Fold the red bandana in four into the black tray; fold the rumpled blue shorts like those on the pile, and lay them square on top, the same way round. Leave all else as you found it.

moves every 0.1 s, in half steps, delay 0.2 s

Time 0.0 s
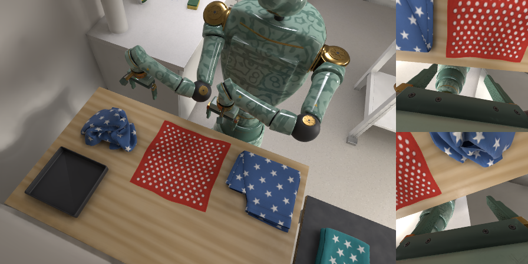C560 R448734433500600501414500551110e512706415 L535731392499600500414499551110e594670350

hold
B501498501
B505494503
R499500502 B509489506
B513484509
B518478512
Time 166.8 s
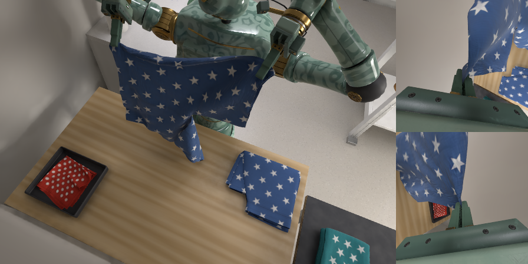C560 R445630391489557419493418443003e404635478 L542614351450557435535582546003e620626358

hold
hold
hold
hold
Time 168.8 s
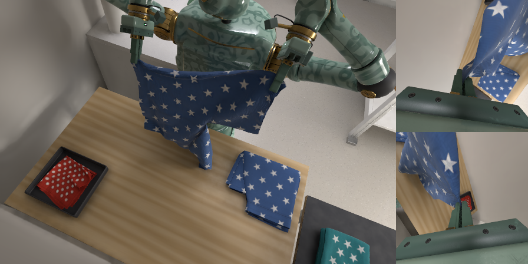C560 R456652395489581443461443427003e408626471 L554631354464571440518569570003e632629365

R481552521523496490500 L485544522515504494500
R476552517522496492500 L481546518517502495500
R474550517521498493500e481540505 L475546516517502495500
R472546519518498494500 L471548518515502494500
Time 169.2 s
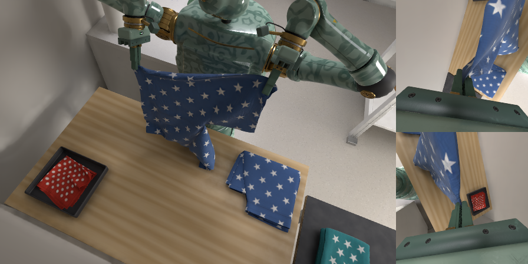C560 R453663399496590456460458418003e405632473 L552640358466579448523560577003e630629363

R472548516518498494500 L474548517515502494500
R474548513518498494500 L476550514516504492500e473512473
R480548500512498497500 L480548500515504494500
R482546484 L482546484512502497500
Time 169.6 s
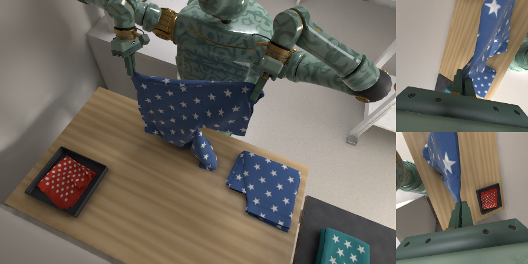C560 R447674403502595469460472413003e402640474 L546651362470586458526550583003e624630359

R484542472 L485542473510502497500
R483536466 L485538468507502498500
R482538465 L484538465507500498500
R483538464497500500500 L486538463
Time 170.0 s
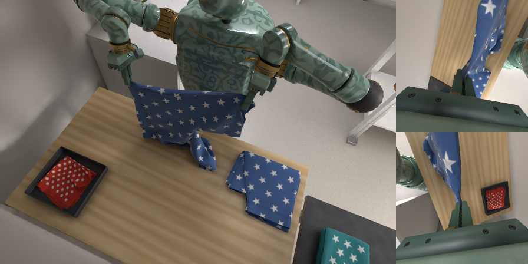C560 R443683399503596473460476411003e400643472 L542661358472590466530541586003e621637353

R486538463e495516478 L486538463501500498500
R486538463496502502500 L486538463
R486538463 L486538463503500500500
R486536463 L484538465
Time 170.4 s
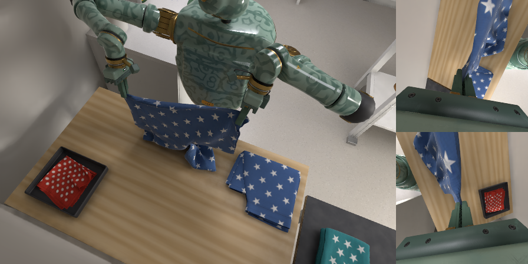C560 R440692391503596472460475412003e399646467 L538669350474591469530538587003e619644350

R484536462497500500500e501498476 L486538463503502500500
R484536462e503490477 L486536463
R484536462496500502500e503490477 L486536463503500500500
R484534459e504488472 L486536463
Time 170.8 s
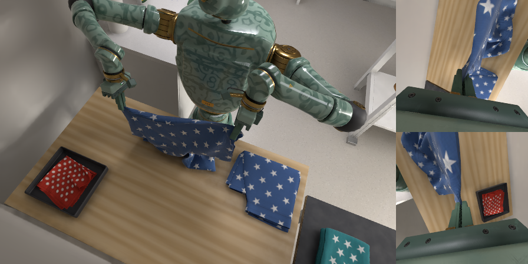C560 R436702382502596471460474412003e400645461 L534679340474592471531536588003e617652347

R484534459e506488467 L484536462503500500500
R484534459497500500500e507490465 L485534460
R483534461e508490468 L485534460
R483534461496502502500e510488465 L484534462501500498500
